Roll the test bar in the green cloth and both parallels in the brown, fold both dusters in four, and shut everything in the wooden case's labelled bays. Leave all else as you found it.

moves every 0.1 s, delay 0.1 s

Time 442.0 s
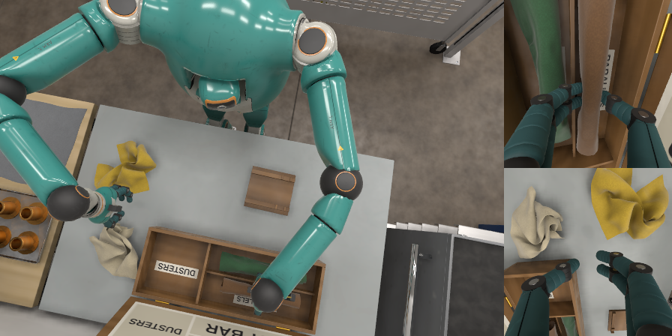C581 R403699254500600500522500598024t500479645i512520647m488520647e359641315 L501720193496597478481478404020t500524646i512487647m488487647e545658267

L499501497498500501500
L499501497
L498501496
L499500496499500500500
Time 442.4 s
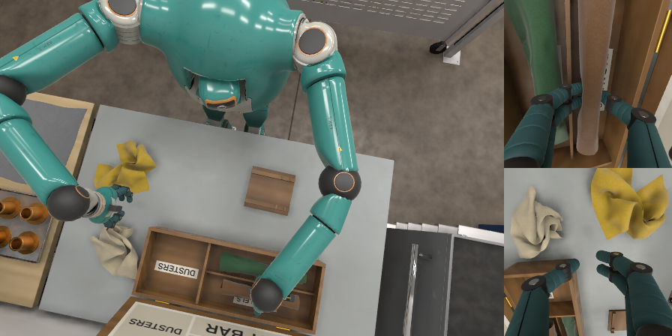C581 R403699254500600500522500598024t500479645i512520647m488520647e359641315 L500722191495597477481476405020t500524646i512487647m488487647e544659267

L499500496498501500500
L499500496
L499501496499500500500
L499501496
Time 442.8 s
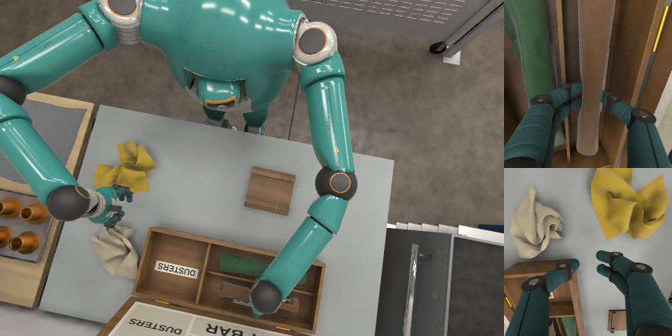C581 R403699254500600500522500598024t500479645i512520647m488520647e359641315 L500723189495597475481475405020t500524646i512487647m488487647e542660267

L499501496499500500500
L499501497498500501500
L499501497
L500501497
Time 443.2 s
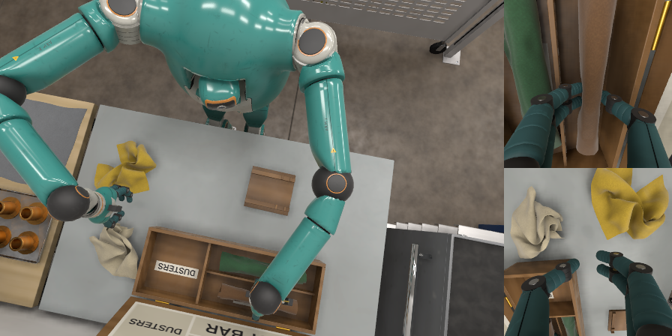C581 R403699254500600500522500598024t500479645i512520647m488520647e359641315 L499724187494596474481473406020t500524646i512487647m488487647e541661267

L499502497499500500500
L500502498
L500501499
L500500500
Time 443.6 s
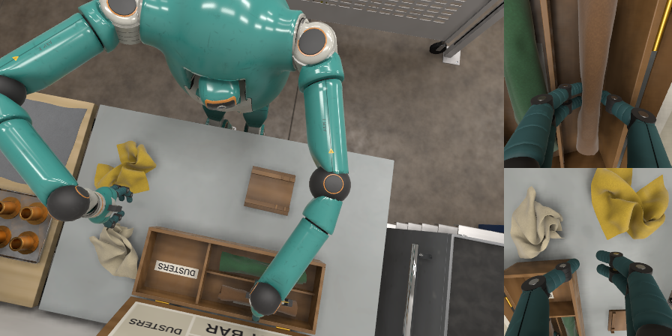C581 R403699254500600500522500598024t500479645i512520647m488520647e359641315 L499726186494596473481472406020t500524646i512487647m488487647e539662267

L500500500
hold
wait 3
L500499500
L500501500
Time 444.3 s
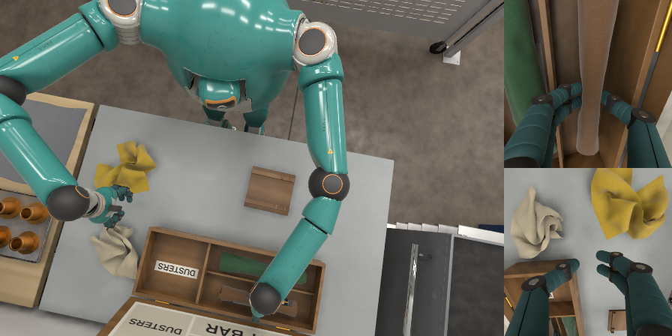C581 R403699254500600500522500598024t500479645i512520647m488520647e359641315 L499726186494596473481472406020t500524646i512487647m488487647e539662267

hold
L500500500
L500501500
hold
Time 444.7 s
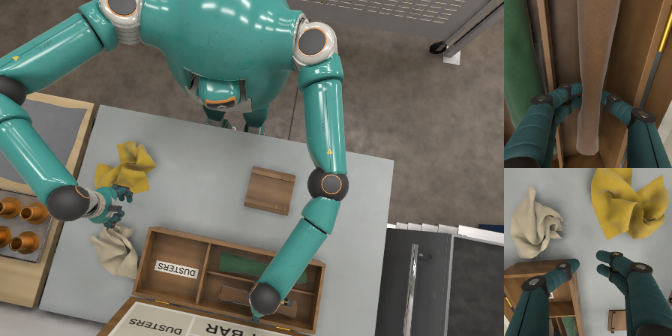C581 R403699254500600500522500598024t500479645i512520647m488520647e359641315 L499727186494596473481472406020t500524646i512487647m488487647e538663267

L500500501
L500498501
hold
hold
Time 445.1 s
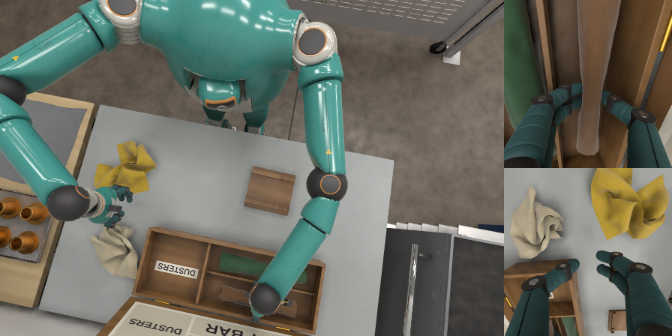C581 R403699254500600500522500598024t500479645i512520647m488520647e359641315 L499727186494596473481473406020t500524646i512487647m488487647e538663267

hold
hold
hold
hold
